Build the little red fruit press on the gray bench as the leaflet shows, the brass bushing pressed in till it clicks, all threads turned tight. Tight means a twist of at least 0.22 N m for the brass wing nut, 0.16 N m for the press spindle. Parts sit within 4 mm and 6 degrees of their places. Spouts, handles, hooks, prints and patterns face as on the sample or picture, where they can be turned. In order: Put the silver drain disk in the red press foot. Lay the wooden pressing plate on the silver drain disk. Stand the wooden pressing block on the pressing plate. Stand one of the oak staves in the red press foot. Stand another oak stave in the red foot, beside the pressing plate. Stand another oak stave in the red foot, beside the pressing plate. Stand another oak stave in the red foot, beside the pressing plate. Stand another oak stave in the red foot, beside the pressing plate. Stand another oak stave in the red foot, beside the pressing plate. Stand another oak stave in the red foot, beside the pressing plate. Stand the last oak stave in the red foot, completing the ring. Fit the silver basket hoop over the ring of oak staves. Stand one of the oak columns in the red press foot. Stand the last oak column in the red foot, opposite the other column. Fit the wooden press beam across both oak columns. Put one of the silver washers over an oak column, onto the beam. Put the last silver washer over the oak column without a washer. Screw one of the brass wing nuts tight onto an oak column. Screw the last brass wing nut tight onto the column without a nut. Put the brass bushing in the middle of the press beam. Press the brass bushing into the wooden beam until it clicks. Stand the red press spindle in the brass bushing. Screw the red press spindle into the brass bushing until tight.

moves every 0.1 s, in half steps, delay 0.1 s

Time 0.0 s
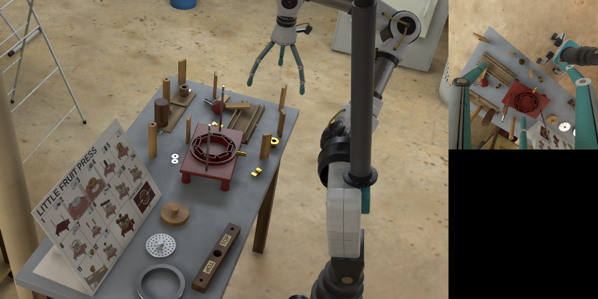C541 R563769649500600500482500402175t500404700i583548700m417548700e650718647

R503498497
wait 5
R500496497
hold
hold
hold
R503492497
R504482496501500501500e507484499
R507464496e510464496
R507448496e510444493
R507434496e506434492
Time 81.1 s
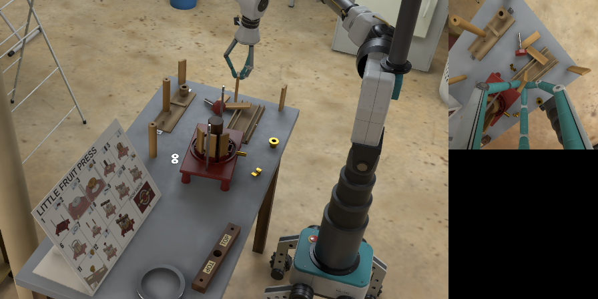C541 R536787674492600501599508493005t500487699i505506698m495506697e592725745

R509448342499514499500
R500450340500514500500
R491452343500512500500
R482456345500512500500
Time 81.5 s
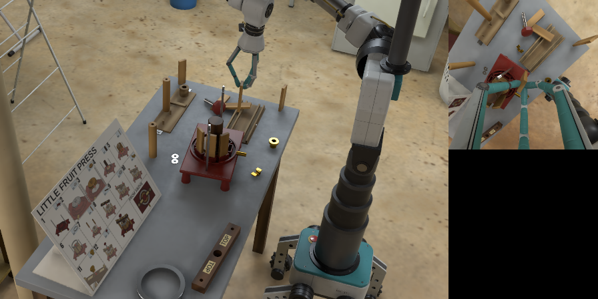C541 R536779648493600501599507485005t500487699i505506698m495506697e576716728

R478464360500510500500i492491496
R475472381
R478486411499504501500
R484500444
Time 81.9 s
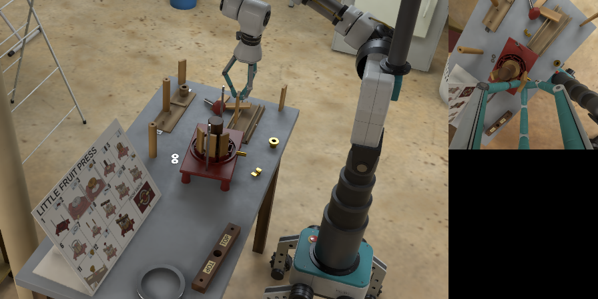C541 R532774628494600502598507481005t500487699i505505698m495506697e565711709

R491526470499502501500
R496554487
R499580493
R500594497
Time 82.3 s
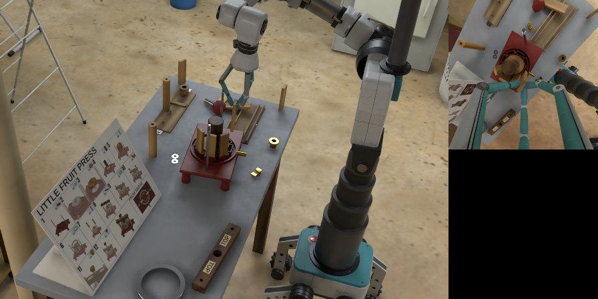C541 R531781624493600502598507480005t500487699i505505698m495506697e563715707

R500590497
R503570497
R503546497m507491497
R503524497
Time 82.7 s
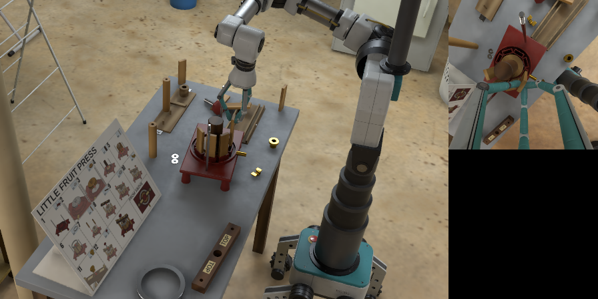C541 R530794624493600502598507480005t500487699i505505698m495505697e561721708

hold
Ri491492496m509493496
hold
hold
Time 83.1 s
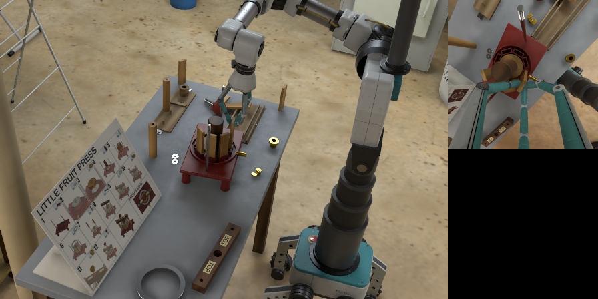C541 R531796624493600501598507480005t500487699i505505698m495506698e561722708

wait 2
R500500497499500499500
R499504499496500498500
R497508500
R497512500
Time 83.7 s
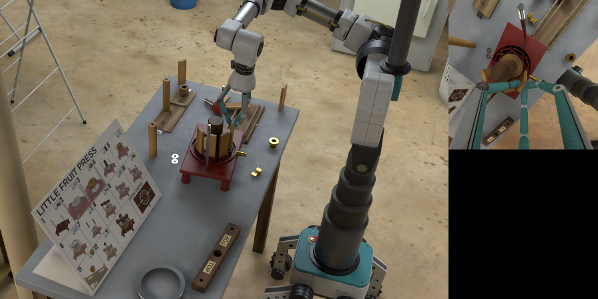C541 R530797624494600500598506480005t500487699i505505698m495506698e561723709

R500512497
R502514496
R503514497
R501514499
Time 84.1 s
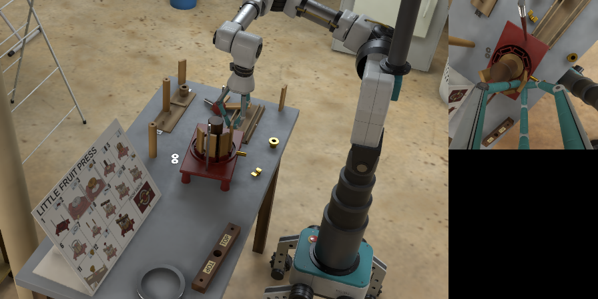C541 R530799624494600500598506480005t500487699i505505698m495506698e561725709

R501514499
R500512497
R502512496e501504504
R502512496t500508498i493494497m506494497e501504504
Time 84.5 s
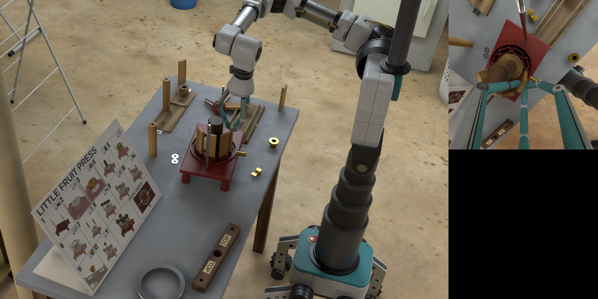C541 R530802624494600499598506480005t500487699i505505698m495506698e561726709

R503510497t500503499i498498499m502498499e501504504
R501508499t500499500i501500500m499500500e500506503
Rt500499500i501501500m499501500e501504504
Rt500499500i502501500m498501500
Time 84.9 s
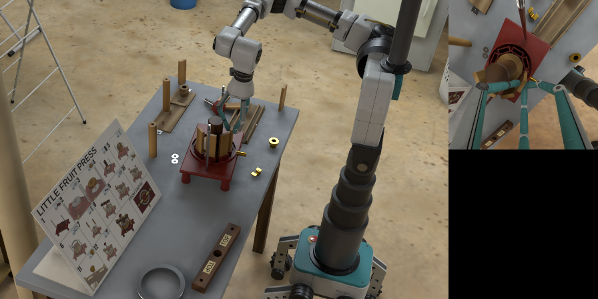C541 R530804624494600499598506480009t500485699i506506698m494506698e561726709

Rt500498500i502501500m498501500
hold
Ri502500500m498501500
Ri502501500
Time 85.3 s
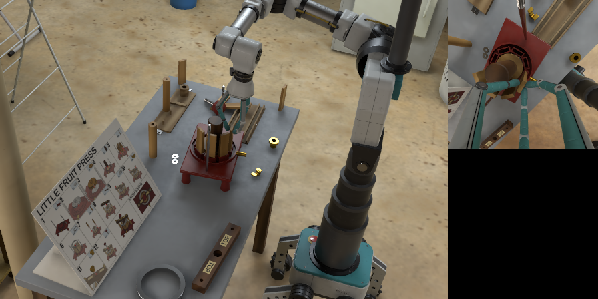C541 R530803624494600499598506480013t500484699i508507698m492508698e561726709

hold
Rm499500500
hold
R502494496
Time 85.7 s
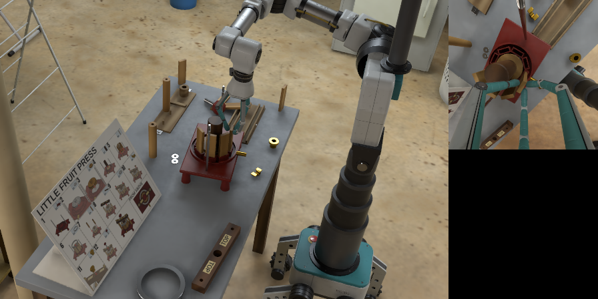C541 R530803624494600499598506480014t500484699i510508698m491508698e561726709

R502480496
R503462497t500497500i503501500m497502500
R504444502t500496500i506502501m494502501
R509434510t500497500i507502501m493502501
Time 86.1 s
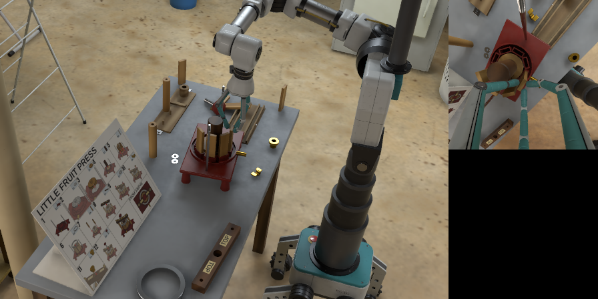C541 R530799624494600500598506480020t500481699i512509699m488509698e561724709

R523434531500502500500
R539444557500504500500
R558456590500508500500
R574470616501510499500i501500500
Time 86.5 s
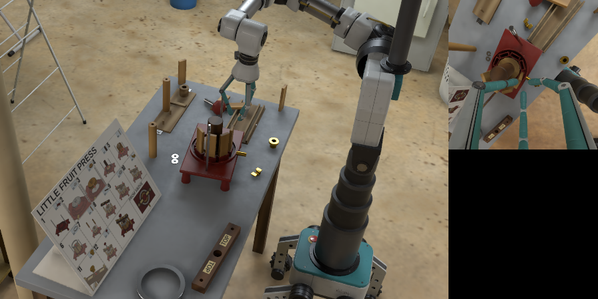C541 R535789632493600499597506478027t500480699i517510699m483510699e567719717

R585482634501512499500
R589494641501512499500e613506629
R590502642503512500500
R590510642503514500500
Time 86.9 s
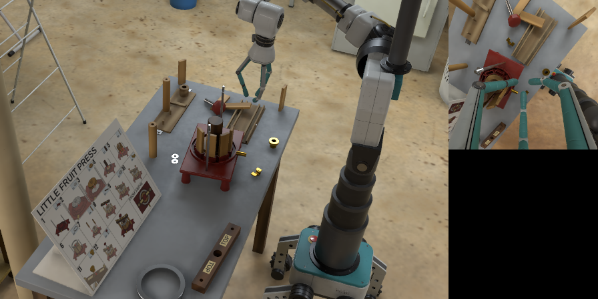C541 R549788656493600500596507471027t500480699i517510699m483510699e585720739

R590516640503514497500
R590524640503514497500
R589530638503514497500
R588536637503512500500
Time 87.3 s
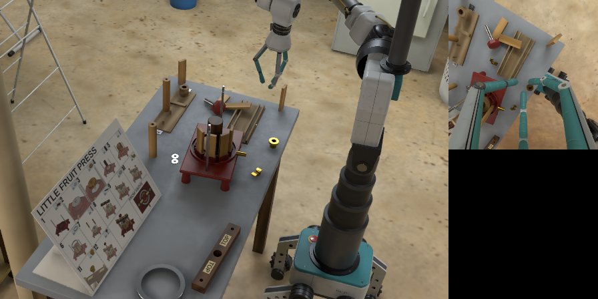C541 R564791680493600501593507464027t500480699i517510699m483510699e611727756

R586546632503512500500e697558561
R581554624503510500500e696556542
R568562603501510499500
R552564577
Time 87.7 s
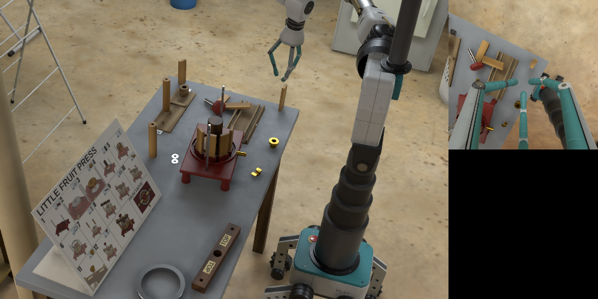C541 R579801703493600502590507458027t500480699i517510699m483510699e642736764

R531560545501504499500
R513548520
R504530504
hold
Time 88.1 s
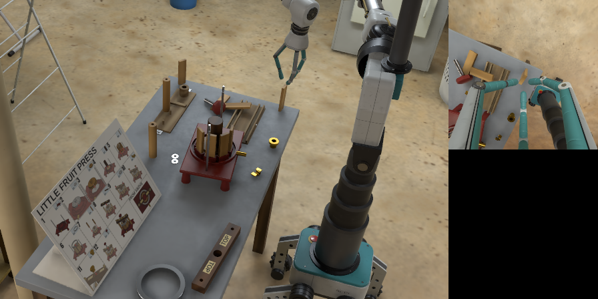C541 R582809707494600502590507457027t500480699i517510699m483510699e651740764

hold
hold
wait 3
R502516496500504500500
R502532496t500502500i498499500m501499500
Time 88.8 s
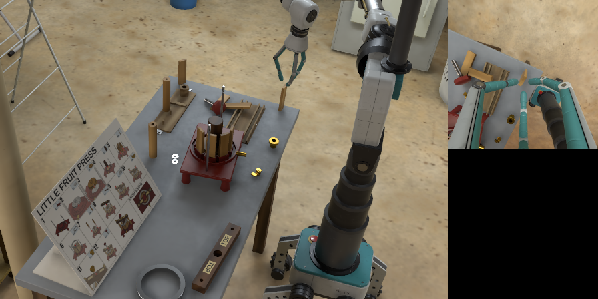C541 R582810707494600503590507457027t500480699i517510699m483510699e652740764

R503544497501504499500t500504500i496498500m503498500
R501544499
R500530497501502501500t500504500i496498500m503498500
R500516497t500504500i496498500m503498500
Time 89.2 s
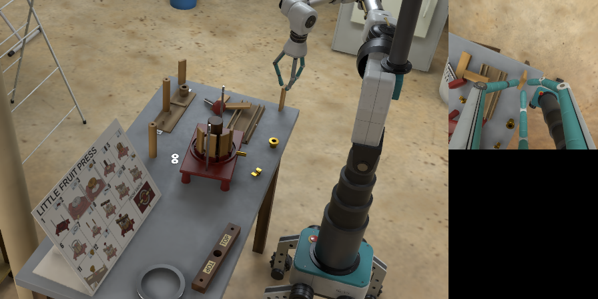C541 R582817707494600503589507455020t500484699i514508699m486508699e651742764

Rt500504500i496498500
Rt500504500i496497500m503498500
Rt500499500i501499500m503498500
Rm503497500
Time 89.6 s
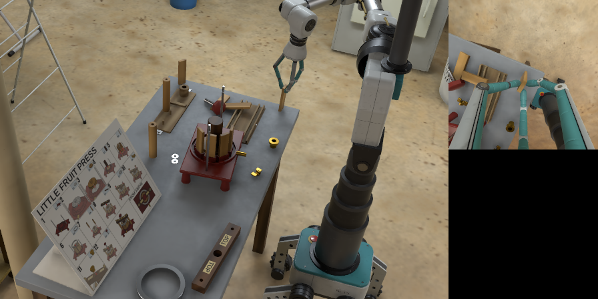C541 R582818707493600503589507454013t500487700i510507700m488507699e651742764

Rm504497500
Rm504497500
Ri499500500m500499500
Rt500505498i494497498m504497498
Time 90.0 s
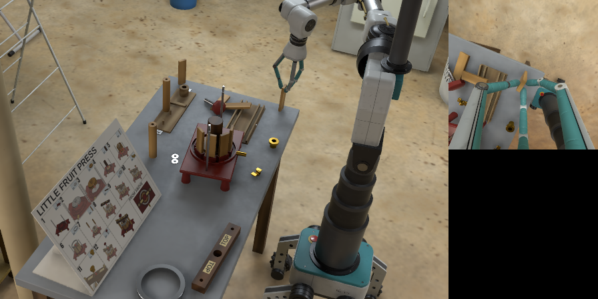C541 R582818707493600503589507454013t500484700i512506699m492505700e651742764

Rt500510497i489494496m509494496
Rt500512496i487492495m512492494
R502492496i492493496
R502478496i491493496m510492495
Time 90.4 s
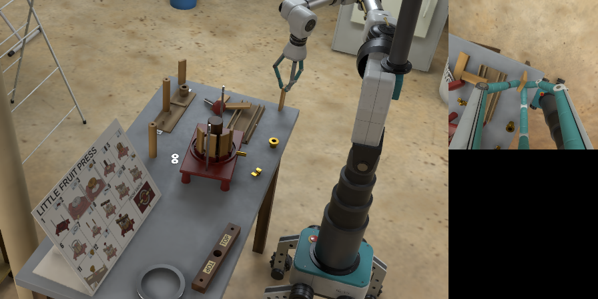C541 R582818707493600503589507454006t500486699i505505698m495505698e651742764

R496458484500498500500
R491440467
R480424440500496500500e432470500
R468414415500494500500e390456493
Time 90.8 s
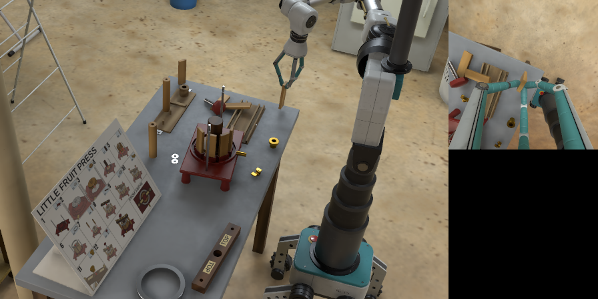C541 R581811705493600503589507455005t500487699i505505698m496505698e646740765

R455408395500492500500
R446408382501492499500e341438466
R436412377500490500500e342436452
R429414378500490500500e347432434
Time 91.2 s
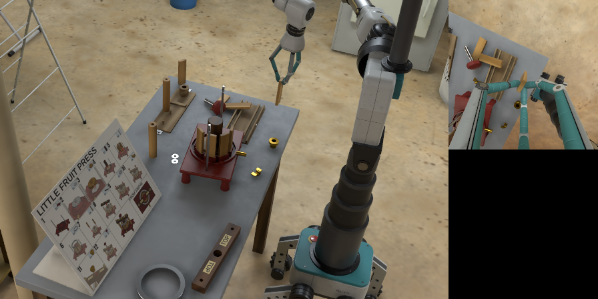C541 R573797688493600503591507459005t500487699i505505698m496505698e619729759

R423418378500490500500e359436426
R419424382500490500500e370442418
R410428384500488500500e383448414
R404430387499488501500e396450408
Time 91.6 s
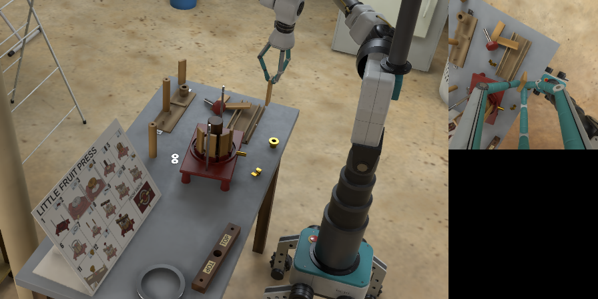C541 R559784669494600503593507464005t500487699i505505698m496505698e594718745

R398434392499488501500
R393438395499490501500
R387444400499490501500
R379450404499490501500
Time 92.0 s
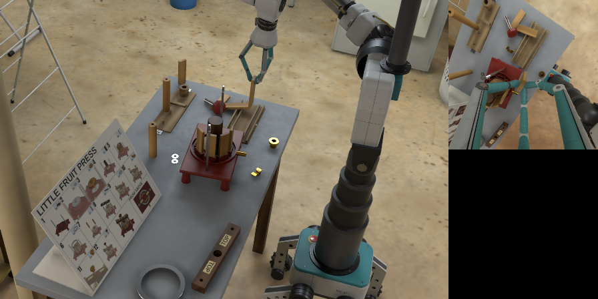C541 R542773651494600502595507470005t500487699i505505698m496505698e578711728

R374458410500490503500
R369468417500490503500
R373484427500490503500
R384502441
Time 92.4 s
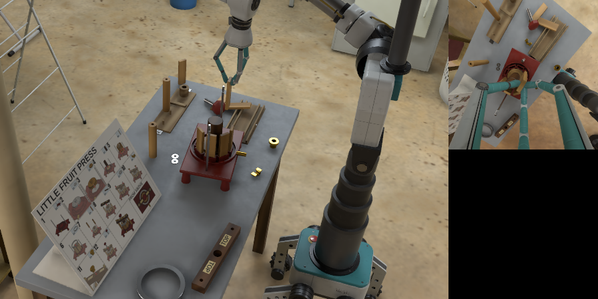C541 R517766635494600502597506477005t500487699i505505698m496505698e566709709

R406524456500494503500
R435544473
R461566484
R483588494
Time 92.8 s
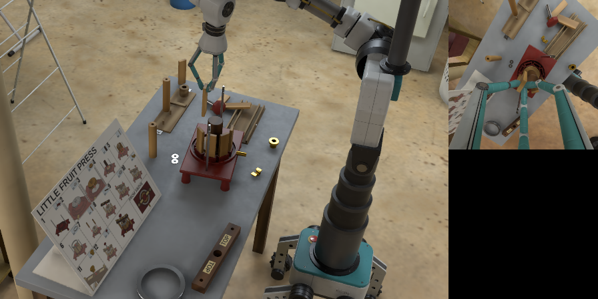C541 R505771630494600502598506479005t500487699i505505698m496505698e561713700

R494604497
R499608499
R501592499
R503570497
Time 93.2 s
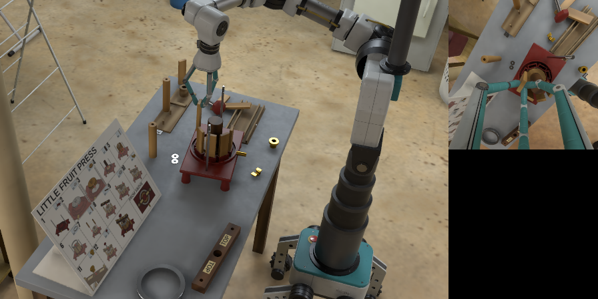C541 R503788630493600502598507479005t500487699i505505698m496505698e559721702

R503544497
R502522496
R500510497
hold
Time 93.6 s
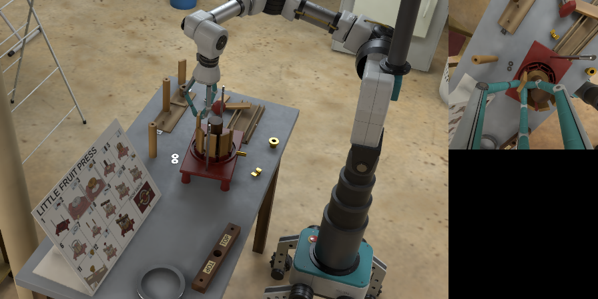C541 R503796630493600501598507479005t500487699i505505698m496505698e558724702

R503500497
hold
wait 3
R502502496501498499500
R502504496
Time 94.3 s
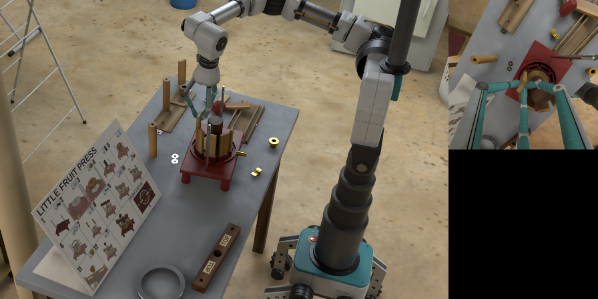C541 R503796630493600501598507479005t500487699i505505698m496505698e558725702

R502510496503498497500
R502512496501498499500
R503512497
R503512497
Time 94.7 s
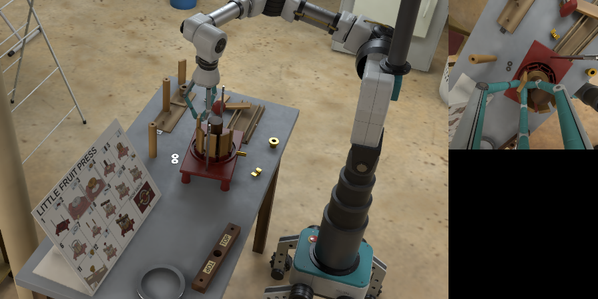C541 R503798630494600502598506481005t500487699i505505698m496505698e558726701

R501512499
R500512497
R500514497
R502514496
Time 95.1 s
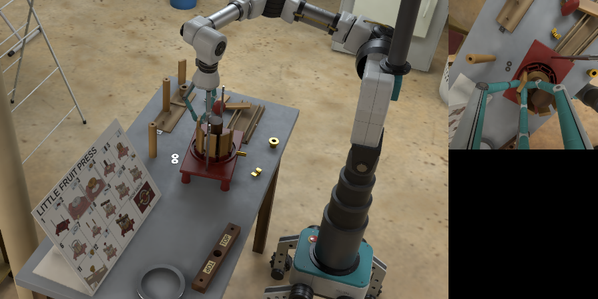C541 R503800630494600502598506481005t500487699i505505698m496505698e558727702

R503514497
R503510497t500509497i493494497m508493496
R501508499t500505499i499498499m501497499
Rt500499500i506502501m493502501
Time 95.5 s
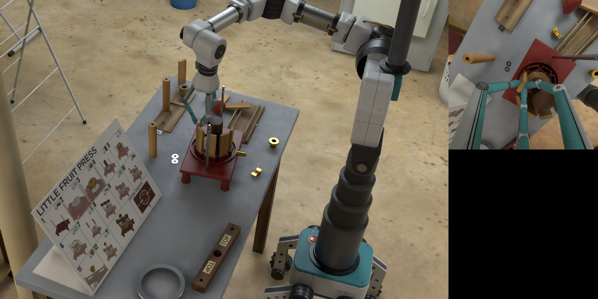C541 R503803630494600502598506481005t500486699i505505698m496505698e557728702

Rt500497501i509503502m490503502
Ri509503502m490503502
Rm494502501
Rm499501500
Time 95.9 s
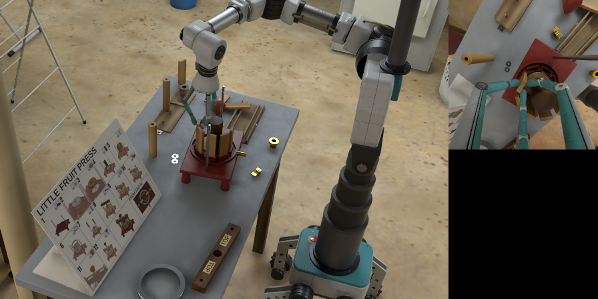C541 R503803630494600502598506481020t500484700i514508699m486508700e557728702

Ri500499500
Ri499500500
hold
R502494496
R503480497
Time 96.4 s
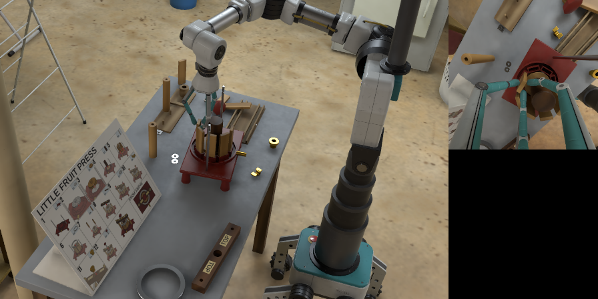C541 R503803630494600502598506481020t500484700i514509700m485509700e557728702

R503462497t500497500i502501500m498501500
R501444501500502500500t500496500i504502500m497502500
R500436511500504500500
R493438537500508500500
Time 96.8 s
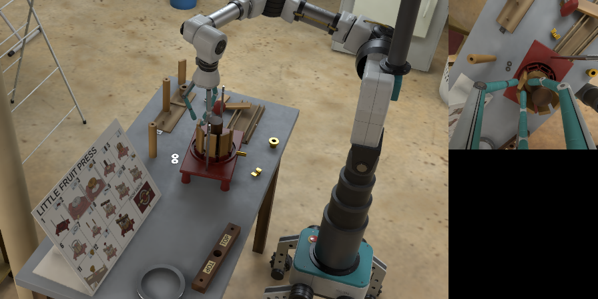C541 R503796630494600502598506480027t500480700i517510700m483510700e558725702

R489444567500512500500
R481456607500518500500e533478562
R476466636500524500500
R475480656500528500500
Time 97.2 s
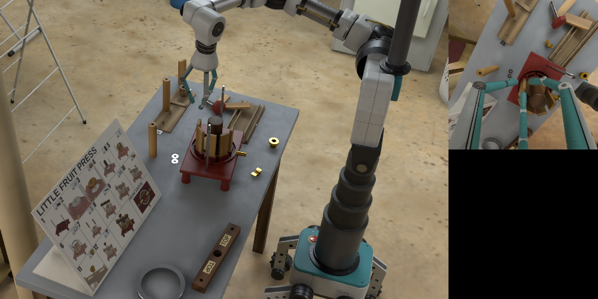C541 R500788645494600502596506471028t500480700i518511700m482511700e563721711

R472490664500532500500
R472498667500534500500
R470504666500536500500
R472510664501538501500
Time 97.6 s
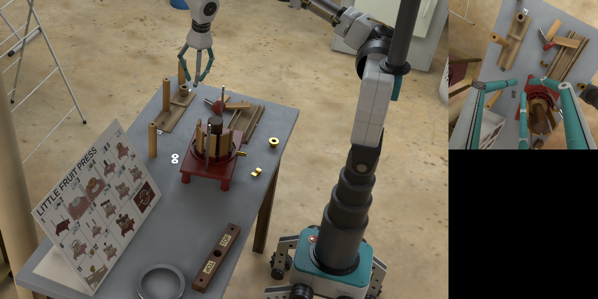C541 R496787673495600503588506454028t500480700i518511700m482511700e571722724

R472514664503538500500
R472520664503538500500
R472524664501536501500
R472530662501536501500
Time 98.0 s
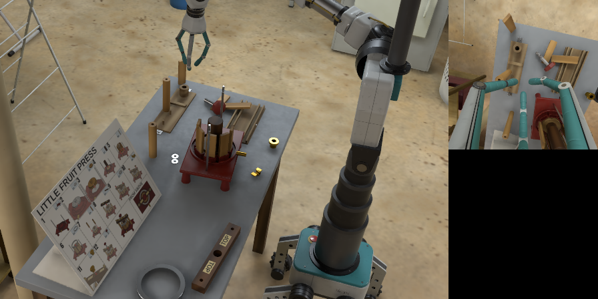C541 R491791701496600504576506436028t500480700i518511700m482511700e577725732

R472534662501534501500
R472542656501532501500
R475550648501528501500
R479558622501522501500
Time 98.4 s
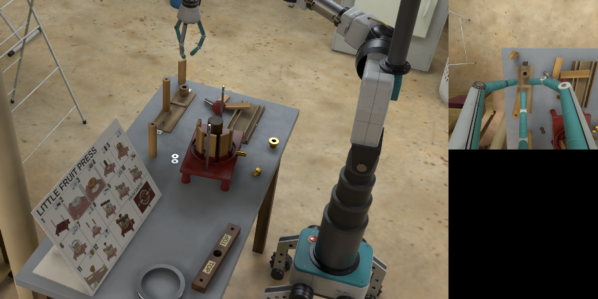C541 R486798728496600505563506423028t500480700i518511700m482511700e578730735

R485560593501518501500
R491554555
R497544527
R501528507
